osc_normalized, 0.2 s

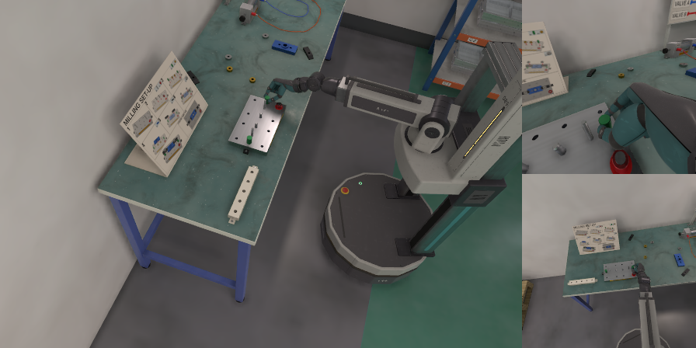R 689 -239 62, 62 35 -70, 51 -86 2, 2, tips 17 31 122, 17 63 122, 7 33 70, -8 29 64, -17 31 56. Base. Camera 833 1075 1415, -7 -55 -83, -100 1 7

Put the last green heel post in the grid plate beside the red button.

[-0.005, 0.001, -0.027, 0.000, 0.000, 0.000, 1.00, 0.000, 0.000, 0.000, 0.000, 0.000, 0.000, 0.000, 0.000, 0.000, 0.000, 0.000, 0.000, 0.000, 0.000, 0.000, 0.000, 0.000, 0.000]
